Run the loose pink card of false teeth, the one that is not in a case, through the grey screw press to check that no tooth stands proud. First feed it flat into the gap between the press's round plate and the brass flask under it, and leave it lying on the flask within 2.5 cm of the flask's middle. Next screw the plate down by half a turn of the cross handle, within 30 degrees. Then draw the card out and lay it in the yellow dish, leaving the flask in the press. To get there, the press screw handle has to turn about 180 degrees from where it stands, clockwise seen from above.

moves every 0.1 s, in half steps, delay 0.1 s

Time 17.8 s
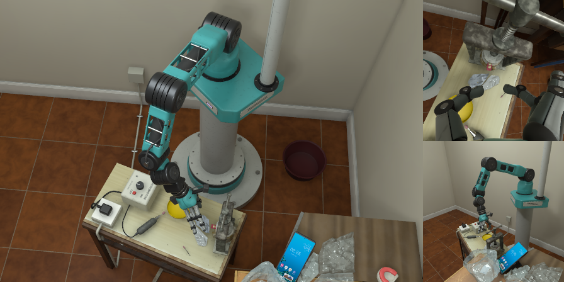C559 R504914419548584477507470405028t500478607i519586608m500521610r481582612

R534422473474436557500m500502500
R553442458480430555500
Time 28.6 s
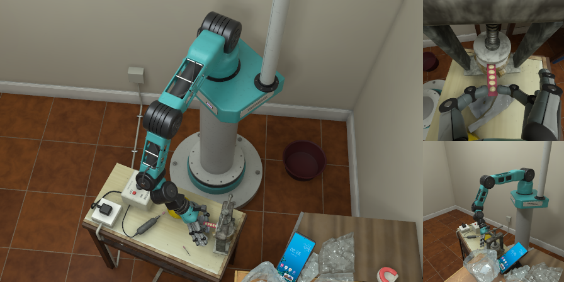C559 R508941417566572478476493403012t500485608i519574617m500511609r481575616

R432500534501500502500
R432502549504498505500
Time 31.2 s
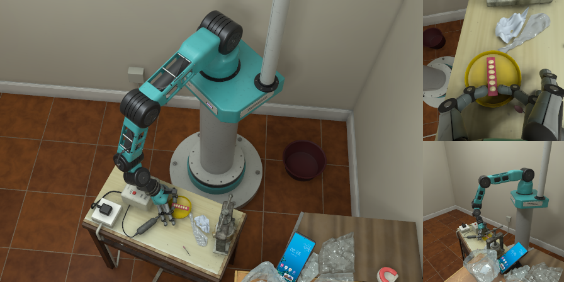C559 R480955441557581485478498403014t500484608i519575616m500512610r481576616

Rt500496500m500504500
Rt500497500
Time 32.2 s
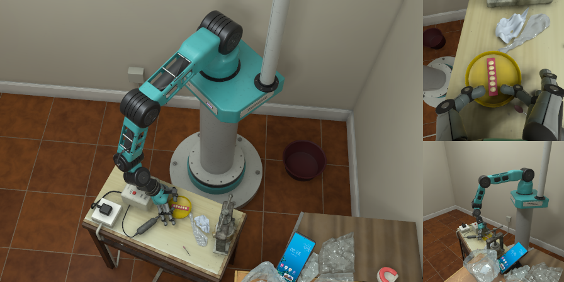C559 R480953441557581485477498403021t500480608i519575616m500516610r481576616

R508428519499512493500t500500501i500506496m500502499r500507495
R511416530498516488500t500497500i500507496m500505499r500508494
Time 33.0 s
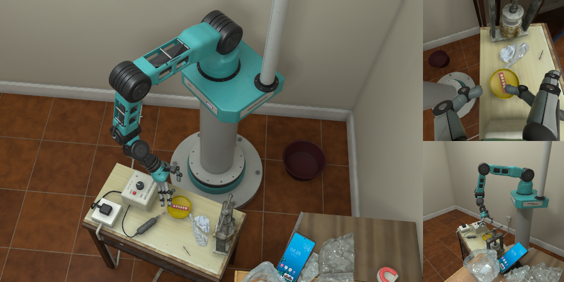C559 R483928449561575474461500408034t500475608i519583611m500524609r481584610

R500500500i500502498m500501500
Ri500502498r500503497
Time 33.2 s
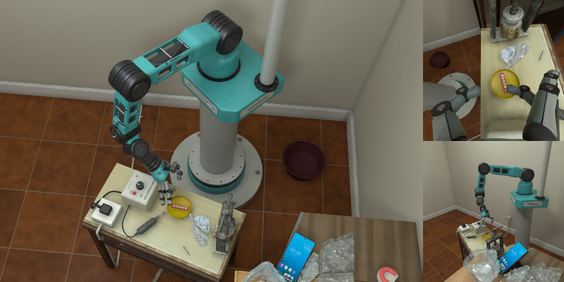C559 R483927449561574474461500408037t500473607i519582612m500526609r481583611

Ri500502498r500503497
Ri500502498
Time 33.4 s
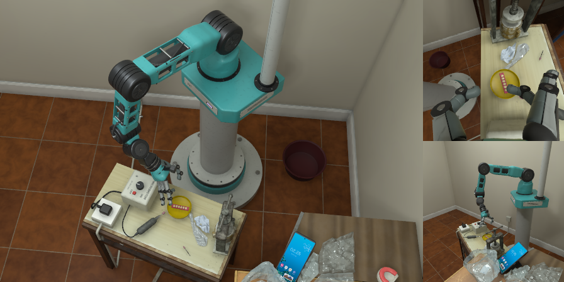C559 R483927449562574474461500408038t500473607i519582612m500526609r481584611

Ri500502498
hold
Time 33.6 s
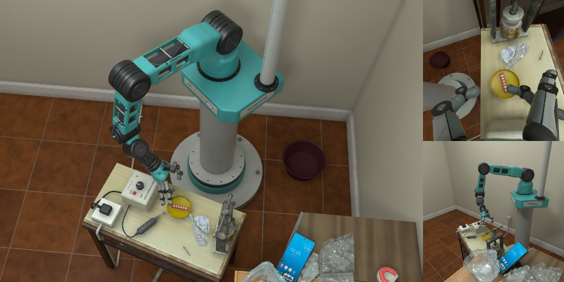C559 R483927449562574474461500408039t500472607i519581613m500526609r481584611

hold
Ri500504497
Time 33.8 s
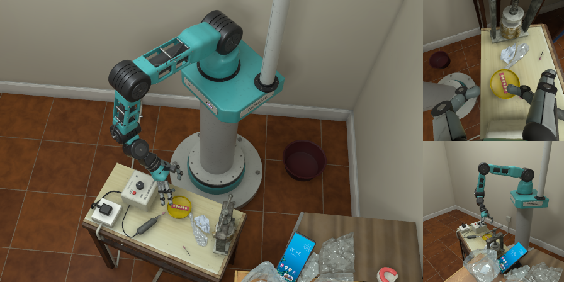C559 R483927449562574474461500408039t500472608i519580614m500526609r481584611

hold
hold
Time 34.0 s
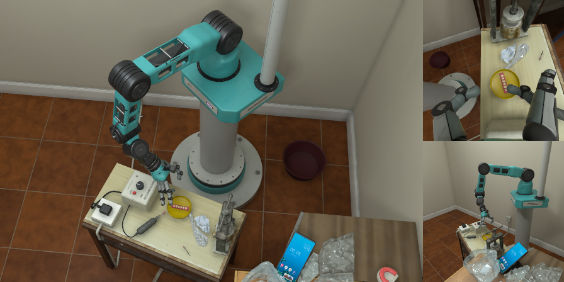C559 R483927449562574474461500408039t500472608i519580614m500526609r481584611

Ri500503497
Ri500503497
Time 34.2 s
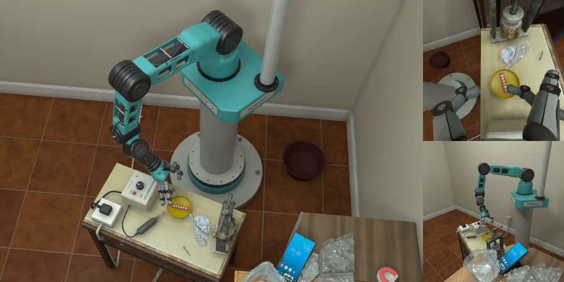C559 R483927449562574474461500408039t500472608i519583612m500526609r481584611

Ri500503497
Ri500502498
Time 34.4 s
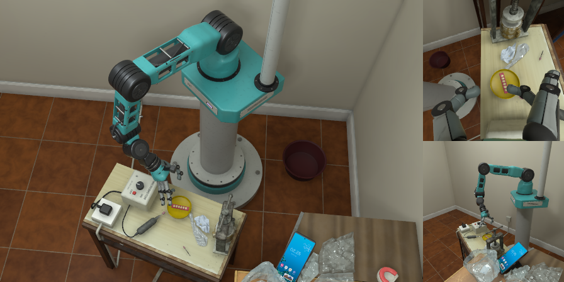C559 R483927449562574474461500408039t500472608i519583612m500526609r481584611

hold
hold
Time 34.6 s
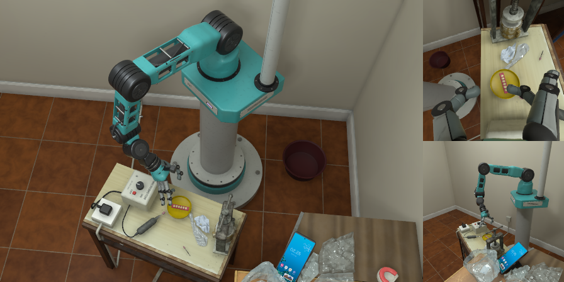C559 R483927449562574474461500408039t500472608i519582612m500526609r481584611

Ri500504496
hold
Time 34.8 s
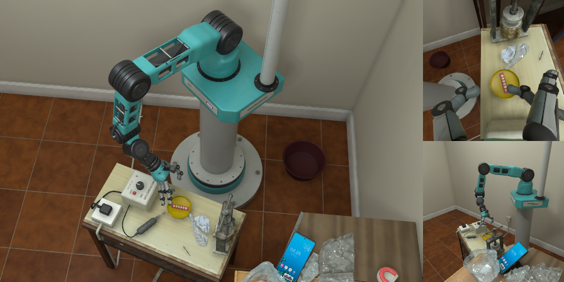C559 R483927449562574474461500408039t500472608i519581613m500526609r481584611

done
